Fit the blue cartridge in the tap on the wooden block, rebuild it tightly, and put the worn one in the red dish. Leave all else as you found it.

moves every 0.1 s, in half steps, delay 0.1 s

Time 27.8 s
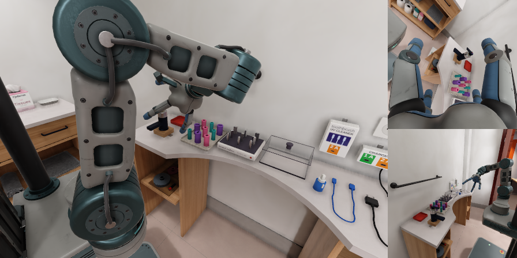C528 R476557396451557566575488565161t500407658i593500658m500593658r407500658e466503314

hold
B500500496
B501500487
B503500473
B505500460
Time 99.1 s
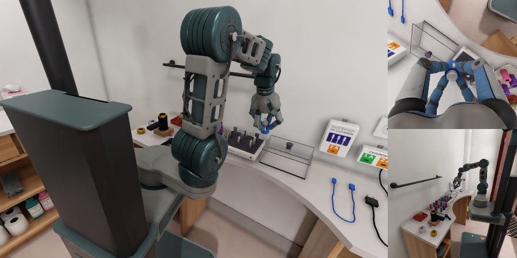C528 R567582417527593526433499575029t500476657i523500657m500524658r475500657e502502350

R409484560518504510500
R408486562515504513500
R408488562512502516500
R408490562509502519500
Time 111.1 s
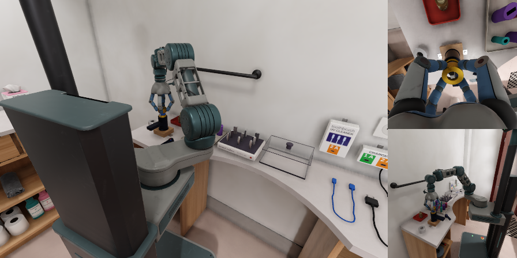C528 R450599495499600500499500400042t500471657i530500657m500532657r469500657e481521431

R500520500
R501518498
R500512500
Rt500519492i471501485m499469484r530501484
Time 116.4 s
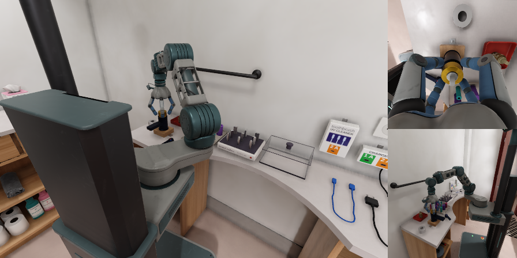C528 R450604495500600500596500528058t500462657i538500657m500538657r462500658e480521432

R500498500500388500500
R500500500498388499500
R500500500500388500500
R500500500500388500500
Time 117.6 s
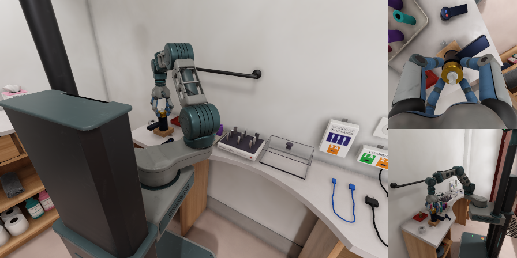C528 R450604495500600500407500537058t500462657i538500657m500538657r462500658e480520432

R500500500500388500500
R500500500500388500500
R500500500500388500500
R500498500500388500500
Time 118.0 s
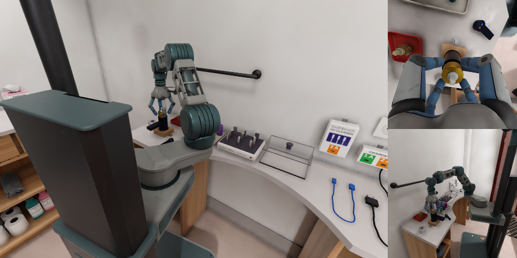C528 R450604495500600500410500456058t500462657i538500657m500538657r462500658e480521432

R500498500500388500500
R500500500501396498500e499506498
R500500500501434498500
R501500498500476500500
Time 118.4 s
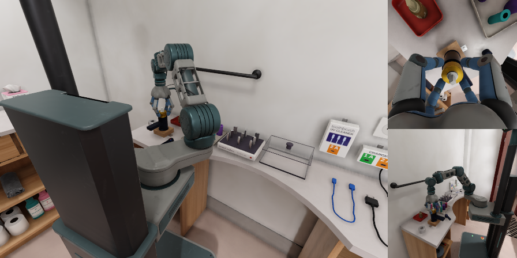C528 R450604495500600500466500406058t500462657i538500657m500538657r462500658e480521432

R500500500
hold
Rt500505500i495500500m500496500r505500500
R500500500502502501500
R500500500502504501500m500496500r505500500
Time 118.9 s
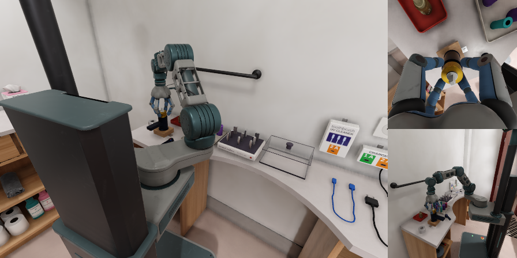C528 R450604495500600500470500405057t500462657i538500657m500538657r463500657e480521432

R500500500500506500500t500505500i495500500m500496500r505500500
R500500500500512500500t500505500i495500500m500496500r505500500
R500500500500532500500t500500501i495500500m500496500r501500500
R501500498500554500500t500503499i495500498m500495499r506500498
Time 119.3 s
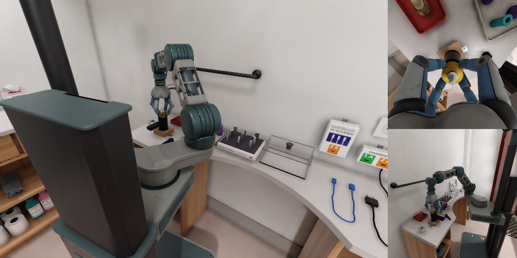C528 R450604495500600500465500406047t500468658i533500658m500533657r467500658e480521431

R500500500500576500500t500511495i483500493m500484494r518500493
R500500500500594500500t500519491i474500487m500475488r529500486
R500500500500602500500t500520490i471500485m500471485r531500484e500504500
R500498500499604502500t500519492m500472486
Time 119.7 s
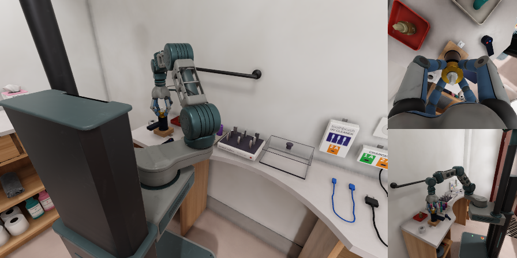C528 R450604495500600500423500437043t500469657i530500657m500531657r469500657e480521431

R500498500499604502500
R500498500500604500500
R500498500500604500500
R500498500500604500500e500504500
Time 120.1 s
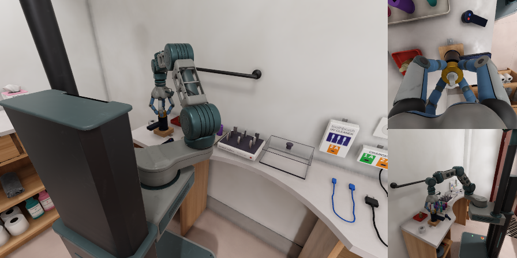C528 R450604495500600500400500508042t500470656i530500657m500531657r469500657e480521432

R500498500500604500500
R500498500500604500500
R500498500499604502500
R502498501499604502500
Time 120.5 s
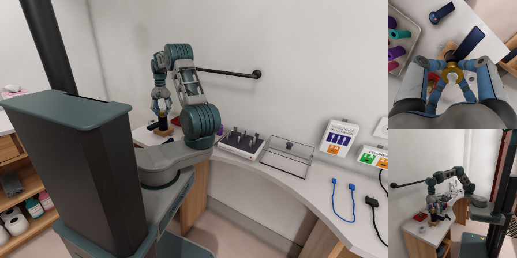C528 R450604495500600500434500575042t500470657i530500657m500531657r469500657e480521432

R502498501500604500500e499502502
R500498500500604500500
R502498501500604500500
R502498501500604500500
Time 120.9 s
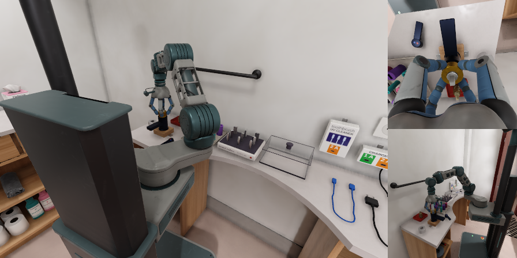C528 R450604495500600500495500600042t500470657i530500657m500531657r469500657e480521432

R502498501500604500500e502504499
R502498501502604501500
R501498498502604501500
R501498498500604500500
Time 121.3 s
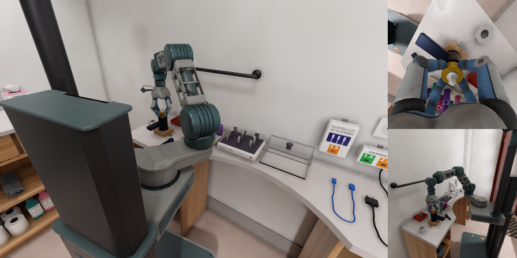C528 R450604495500600500573500569042t500470657i530500657m500531657r469500657e480521432

R500498500499604502500
R501498498500604500500
R501498498500604500500e503504497
R501498498500604500500
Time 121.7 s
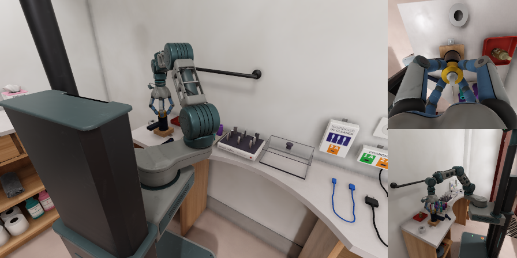C528 R450604495500600500600500499042t500470657i530500657m500531657r469500657e480520432

R501498498502604501500
R501498498500596500500
R501498498500562500500
hold
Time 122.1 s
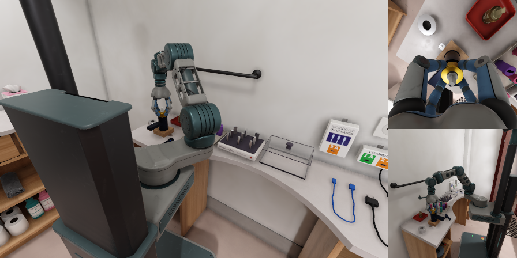C528 R450604495500600500573500431042t500470657i530500657m500531657r469500657e480521432

hold
hold
R500498500500498500500t500509497i485500494m500485494r516500494
R500498500500496500500t500499500i501500500m500499500r501500500
R501498498500492500500t500498500i502500500m500502500r498500500
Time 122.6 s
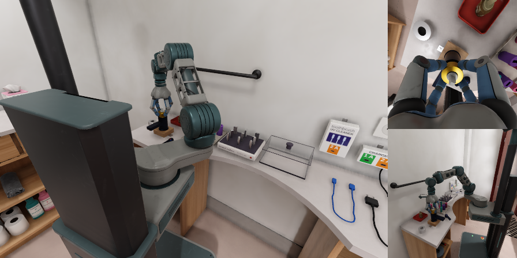C528 R450604495500600500565500424042t500470657i530500657m500531657r469500657e480520432

R501500498500486500500t500496500i504500500m500504500r496500500
R500500500500468500500t500496500i504500500m500504500r496500500
R500500500500446500500
R500500500500420500500m500502500r497500500
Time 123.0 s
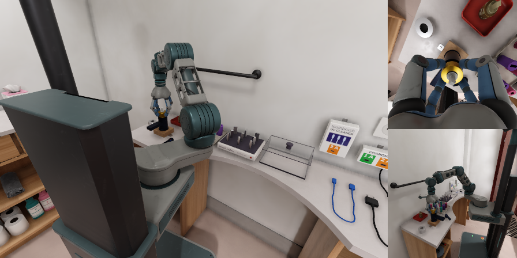C528 R450604495500600500574500433050t500465657i534500657m500534657r466500658e480520432

R500500500500400500500t500499500i502500500m500502500e500504500
R500500500500390500500t500499500
R500500500500388500500t500499500m500502500r499500500
R500498500500388500500i501500500
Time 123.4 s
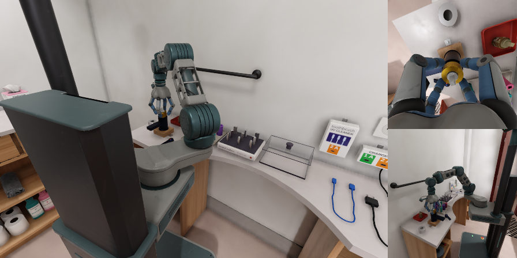C528 R450604495500600500600500495055t500463657i537500657m500537657r463500658e480521432

R502500501500388500500e502506499
R500500500500388500500t500499500
R501500498500388500500
R498500499500388500500
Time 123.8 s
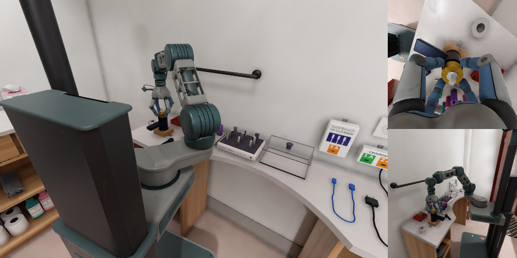C528 R450604495500600500578500563056t500463657i537500657m500538657r462500658e480521432

R500500500500388500500
R500500500500388500500
R500500500500388500500e503506497
R500500500501388498500
